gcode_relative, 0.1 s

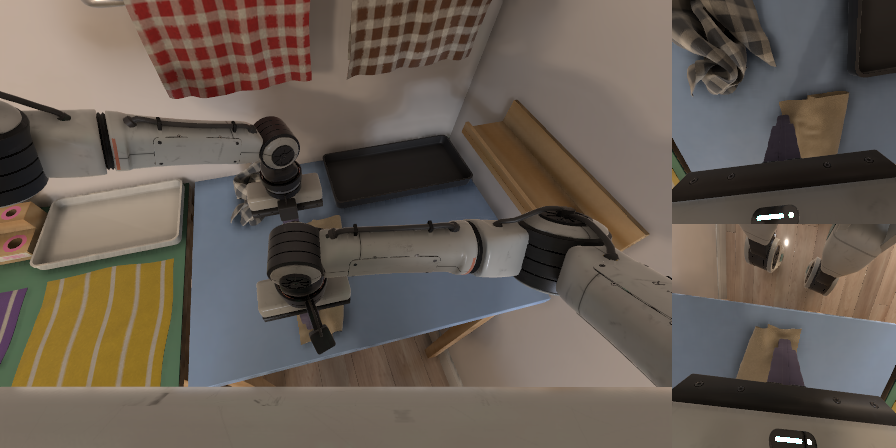R 302 46 14, 0 0 -100, -22 98 0, 0. L 482 91 14, -4 -1 -100, 22 -97 0, 0. Base. Head 0 56. Camera 141 0 574, 56 0 -83, 0 -100 0

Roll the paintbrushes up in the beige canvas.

T1 G91 G1 X-1.1 Y2.0 Z-1.0
T2 G91 G1 X-0.4 Y2.1 Z-0.1
